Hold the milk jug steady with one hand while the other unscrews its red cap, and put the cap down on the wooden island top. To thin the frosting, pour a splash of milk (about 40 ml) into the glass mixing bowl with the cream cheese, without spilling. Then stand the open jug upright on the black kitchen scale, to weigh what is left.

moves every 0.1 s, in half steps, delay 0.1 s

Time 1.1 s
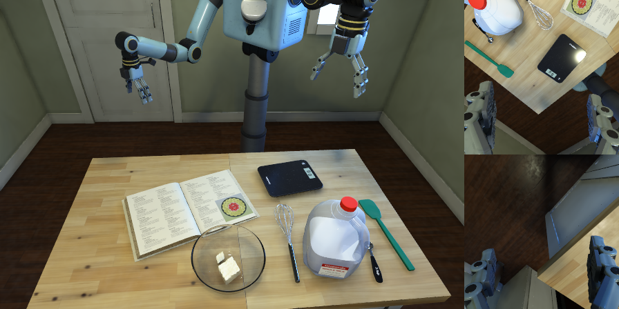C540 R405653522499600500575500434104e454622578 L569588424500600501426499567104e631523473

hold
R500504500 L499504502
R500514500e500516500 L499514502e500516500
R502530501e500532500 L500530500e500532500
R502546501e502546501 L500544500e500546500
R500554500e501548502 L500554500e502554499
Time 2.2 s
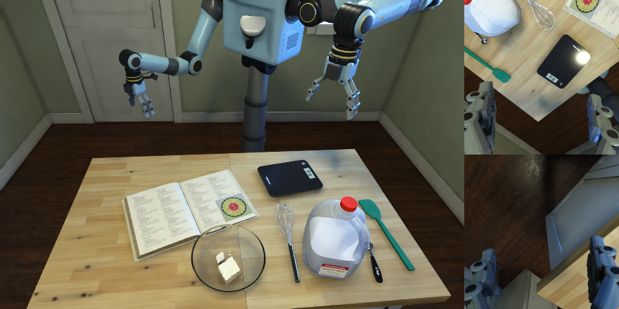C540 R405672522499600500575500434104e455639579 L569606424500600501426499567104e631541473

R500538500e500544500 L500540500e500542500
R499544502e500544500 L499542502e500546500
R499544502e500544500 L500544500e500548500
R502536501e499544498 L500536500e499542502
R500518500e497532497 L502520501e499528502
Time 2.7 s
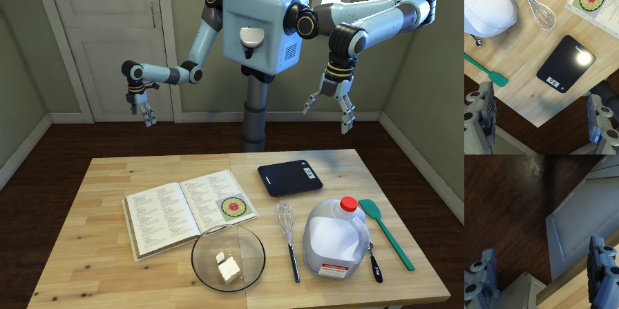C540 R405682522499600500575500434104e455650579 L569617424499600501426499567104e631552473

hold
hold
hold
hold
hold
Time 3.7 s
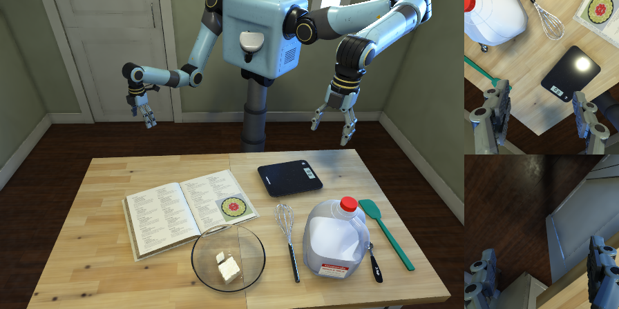C540 R405683522499600500575500434104e454652578 L572620409496600498421498561070e624547470

L522512380486482507500
L519510389486484507500
L519510399486484507500
L515508413486486505500
L512508426487490503500
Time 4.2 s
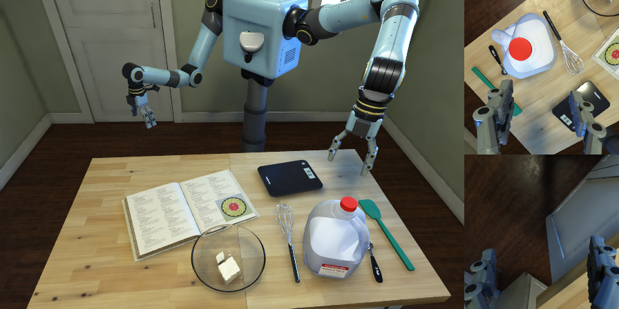C540 R405683522499600500575500434104e454652578 L577623383491599488413498549070e607544462

L509504444489492503500
L507502458489494501500
L504500476
hold
hold
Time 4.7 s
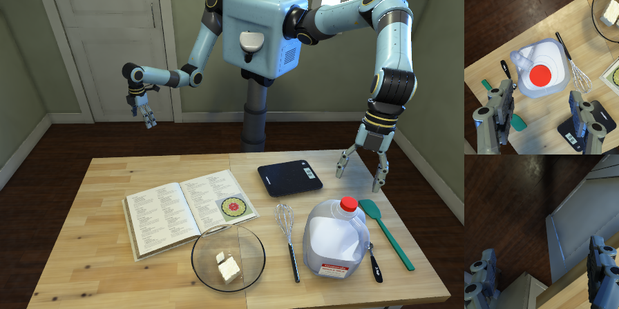C540 R405683522499600500575500434104e454652578 L578624373491598482411500546070e601546459

hold
hold
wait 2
L501498502
hold
hold
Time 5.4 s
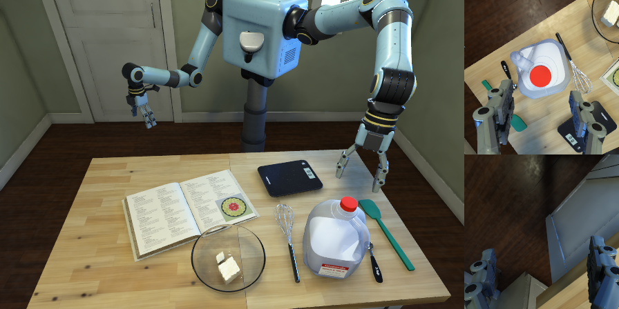C540 R405683522499600500575500434104e454652578 L578624373491598481411500546070e601546459

hold
L497526495500500500488
L496554493
L494568490
L494562490
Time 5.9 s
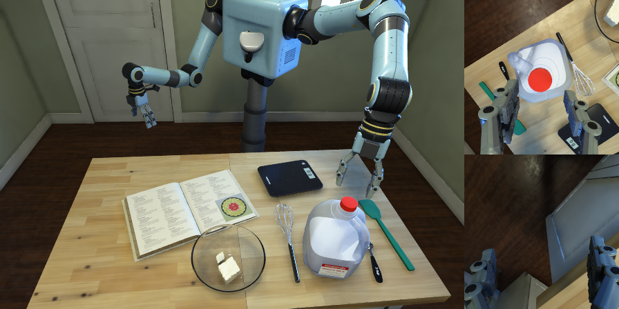C540 R405683522499600500575500434104e454652578 L577633372491598482411500546058e598550456

L496548493
L497536495
L497522495
L499514498499500502500
hold
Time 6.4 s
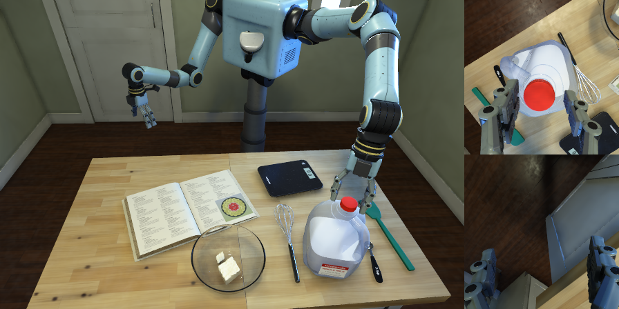C540 R405683522499600500575500434104e454652578 L577641371491598482411500545058e594555454

hold
hold
L500498500500500500460
L500498500500500500460
L500500500500500500460
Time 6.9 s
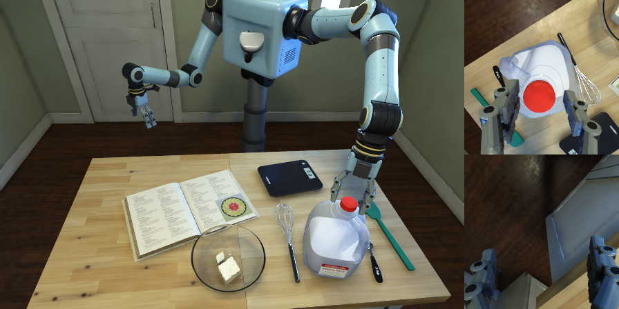C540 R405683522499600500575500434104e454652578 L577642370490598482411500545047e594555454

L499500502500500500460
L497500503500500500461
hold
R499500502 L497500503
hold
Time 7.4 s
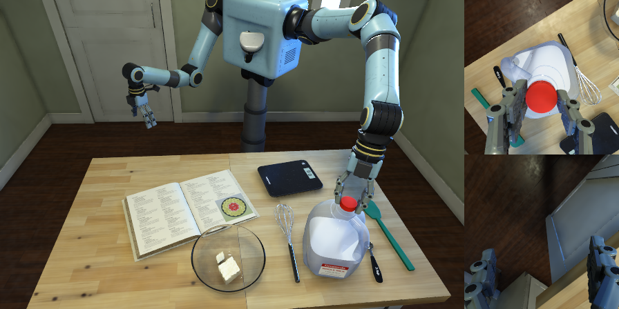C540 R405683522499600500575500434104e454652578 L577641370490598481411500545037e594555454

hold
R500500500
hold
hold
hold
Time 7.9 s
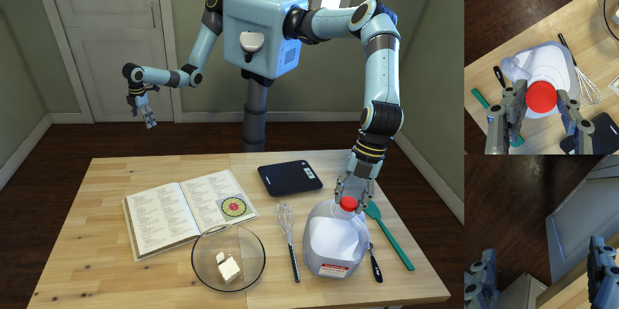C540 R405683522499600500575500434104e454652578 L577641370490598481411500545037e594555454

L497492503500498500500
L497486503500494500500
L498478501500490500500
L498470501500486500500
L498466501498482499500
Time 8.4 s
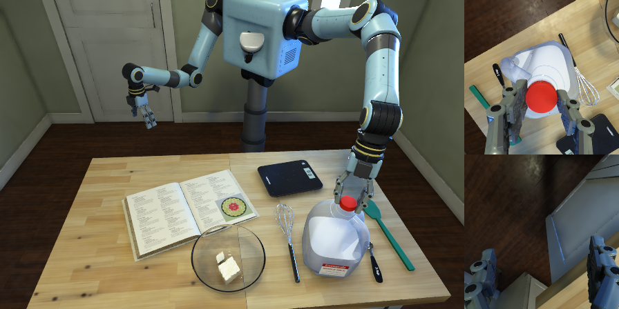C540 R405683522499600500575501434104e454652578 L577641370491598482408499539037e594554454

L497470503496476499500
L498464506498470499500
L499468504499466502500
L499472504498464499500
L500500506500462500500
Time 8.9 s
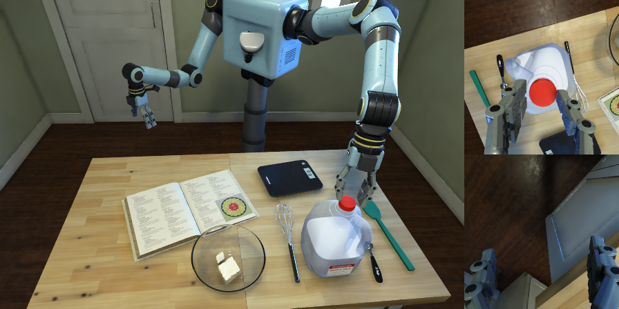C540 R405683522499600500575500434104e454652578 L576635370497598479401500514039e594550455

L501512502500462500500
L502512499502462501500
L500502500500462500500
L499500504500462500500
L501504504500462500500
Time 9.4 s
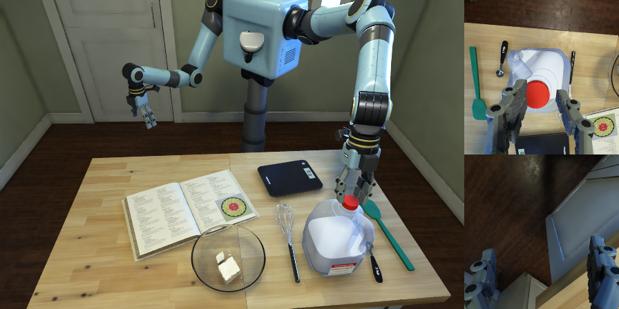C540 R405683522499600500575500434104e454652578 L576636370504598480402500480039e591551454

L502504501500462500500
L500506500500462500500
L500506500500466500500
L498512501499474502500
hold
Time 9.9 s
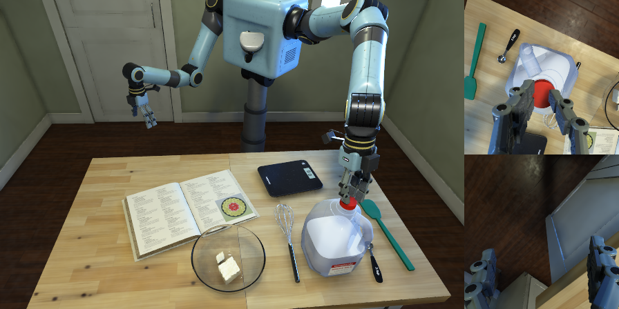C540 R405683523499600500575500434104e454652578 L577637371510598482411501454013e587552454

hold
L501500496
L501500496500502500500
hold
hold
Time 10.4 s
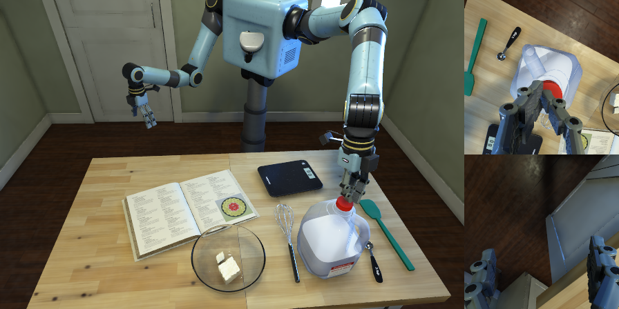C540 R405683523499600500575500433104e454652578 L577637371510598483413501451000e586552453

L500502500
R499498496500504500466 L502494501498500499540
R499492481496516499500 L505474505499500498540
R496482462495530497500 L514452516498502491540
R497472441491546494500 L530440535495506480534
